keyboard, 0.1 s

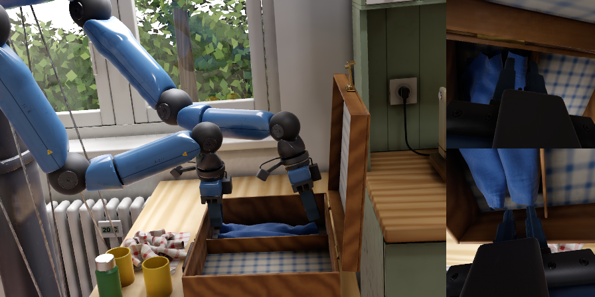R -70 570 1316, 1 99 17, -11 17 -98, 18. L 166 568 1293, 24 96 -14, -13 -11 -98, 18. Base. Camera 659, -3 28 96, 100 10 0

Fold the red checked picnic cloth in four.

R> a1 r10 s2 l1 L> a3 r10 w3
